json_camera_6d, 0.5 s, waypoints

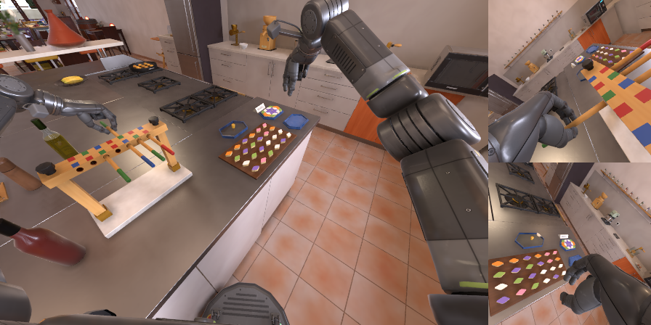R 155 -251 560, 0 71 71, 1 -71 71, 20, tips 15 29 124, 24 64 125, 7 65 126, -10 40 66, -21 39 60. L -500 -125 606, 11 58 81, -61 68 -41, 7, tips 15 -35 124, 24 -57 126, 6 -57 126, -10 -43 56, -22 -42 51. Base. Head 4 45. Camera 604, 0 -70 -71
{"right": {"position": [0.155, -0.251, 0.560], "rotation": [-1.000, -0.007, 0.006, 0.009, -0.706, 0.708], "gripper": 0.020, "thumb": [0.015, 0.029, 0.124], "index": [0.024, 0.064, 0.125], "middle": [0.007, 0.065, 0.126], "ring": [-0.010, 0.040, 0.066], "little": [-0.021, 0.039, 0.060]}, "left": {"position": [-0.500, -0.125, 0.606], "rotation": [0.784, 0.451, -0.426, -0.612, 0.679, -0.407], "gripper": 0.007, "thumb": [0.015, -0.035, 0.124], "index": [0.024, -0.057, 0.126], "middle": [0.006, -0.057, 0.126], "ring": [-0.010, -0.043, 0.056], "little": [-0.022, -0.042, 0.051]}, "base": [0.000, 0.000, 0.000], "head": [0.063, 0.786]}

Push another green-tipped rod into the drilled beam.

{"right": {"position": [0.155, -0.251, 0.560], "rotation": [-1.000, -0.008, 0.005, 0.009, -0.706, 0.708], "gripper": 0.020, "thumb": [0.015, 0.029, 0.125], "index": [0.024, 0.065, 0.125], "middle": [0.007, 0.065, 0.125], "ring": [-0.010, 0.040, 0.066], "little": [-0.021, 0.039, 0.059]}, "left": {"position": [-0.490, -0.119, 0.601], "rotation": [0.784, 0.450, -0.427, -0.611, 0.679, -0.407], "gripper": 0.000, "thumb": [0.016, -0.048, 0.120], "index": [0.023, -0.050, 0.123], "middle": [0.006, -0.050, 0.123], "ring": [-0.010, -0.043, 0.056], "little": [-0.021, -0.041, 0.051]}, "base": [0.000, 0.000, 0.000], "head": [0.060, 0.786]}
